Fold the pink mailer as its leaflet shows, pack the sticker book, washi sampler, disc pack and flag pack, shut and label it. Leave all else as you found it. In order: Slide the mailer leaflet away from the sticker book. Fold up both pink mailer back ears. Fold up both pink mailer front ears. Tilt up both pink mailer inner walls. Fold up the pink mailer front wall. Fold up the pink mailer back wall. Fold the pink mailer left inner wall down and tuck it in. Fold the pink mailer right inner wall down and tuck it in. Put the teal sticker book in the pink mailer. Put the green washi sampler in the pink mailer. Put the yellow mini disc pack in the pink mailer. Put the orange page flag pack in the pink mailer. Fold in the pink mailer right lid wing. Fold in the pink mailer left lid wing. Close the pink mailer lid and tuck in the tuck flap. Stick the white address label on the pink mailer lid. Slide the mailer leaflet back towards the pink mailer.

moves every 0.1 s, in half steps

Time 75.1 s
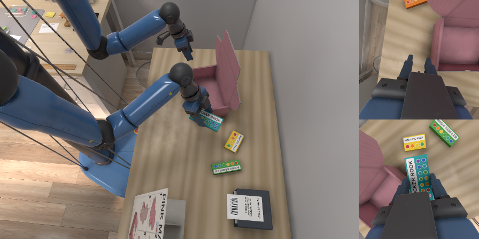C563 R516681353539591484460501409057e430651321 L502683429531595501502500400034e410653417

R499492607499458496500
R497498606499458498500
R499502607499458498500
R501504607501460496500
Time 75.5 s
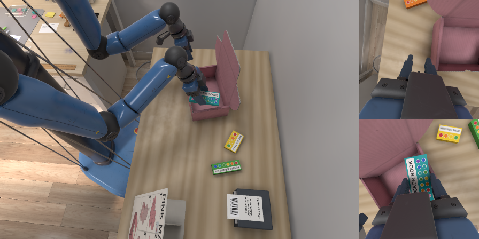C563 R516681374543590494487500401057e432649327 L502683429531595501502500400034e410653417

R504504604501460496500
R506504594501464496500
R508504578501472496500
R508504551501482496500
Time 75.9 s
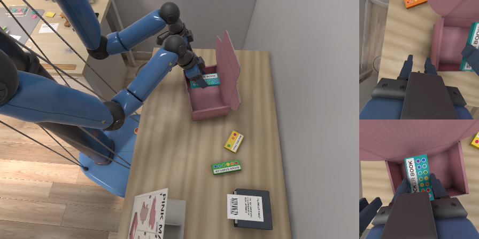C563 R517682395546589506513500401057e436646334 L502683429531595501502500400034e410653417

hold
R501498502
hold
hold
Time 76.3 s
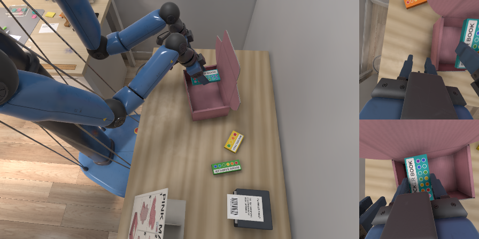C563 R517682397546588508516500401057e436646336 L502683429531595501502500400034e410653417

R500542502
R501584502500498500500
R502590500
R500574500
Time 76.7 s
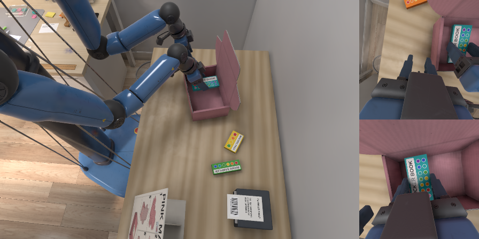C563 R518696398546588508517500401057e436646335 L502683429531595501502500400034e410653417

R498554500
R498532500500500500515
R500516500
R500506500
